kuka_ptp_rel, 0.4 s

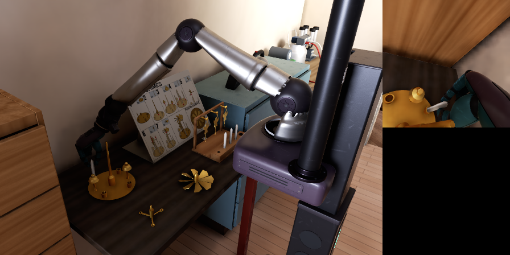R joints -9 67 21 70 27 19 -71, 633 306 89, -1 2 -100, 50 87 1, 5, tips 15 30 124, 16 55 126, 6 45 63, -11 42 56, -22 42 51. Torso joints 766. Base. Camera -196 796 740, 53 -69 -49, -79 -62 2

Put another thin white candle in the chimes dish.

PTP_REL {A1 2.71, A2 -9.56, A3 -0.58, A4 9.02, A5 1.42, A6 0.88, A7 0.29}
GRIP(28.7)
SET_thumb({thumb_x -0.1, thumb_y -9.9, thumb_z 0.2})
SET_index({index_x -0.8, index_y 17.1, index_z -0.4})
SET_middle({middle_x 0.1, middle_y -0.3, middle_z 8.6})
SET_ring({ring_x 0.3, ring_y -1.5, ring_z 7.8})
SET_little({little_x -0.2, little_y -2.0, little_z 6.2})
SET_torso({t1 -1.0})
